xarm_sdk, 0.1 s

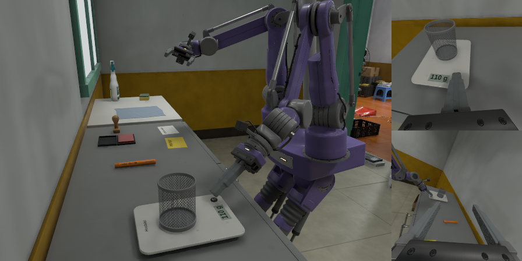R 445 -76 1179, 39 91 -12, 87 -32 37, 80. L 466 452 894, 79 19 -59, 23 -97 0, 0. Camera 681 1048 1246, -25 -92 -30, -96 26 0
right.set_servo_cartesian([445.2, -75.6, 1179.0, 108.2, -67.0, 140.3])
right.set_gripper_position(850)
left.set_servo_cartesian([466.2, 451.8, 893.9, -179.5, -53.9, 13.0])
left.set_gripper_position(0)

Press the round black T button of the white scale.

left.set_servo_cartesian([466.2, 451.8, 882.9, -179.5, -53.8, 12.9])
